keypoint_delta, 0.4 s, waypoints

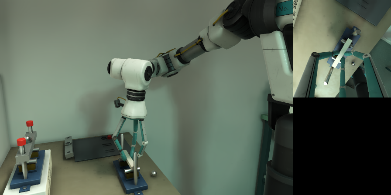R -56 351 677, -10 99 0, 93 10 36, 15, tips 0 -16 200, 9 8 199, -10 9 199. Base. Camera 416, 0 21 98, 100 0 0

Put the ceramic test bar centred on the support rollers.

R501506503511501503483499492t500507497i497495498m502496498 B500500500
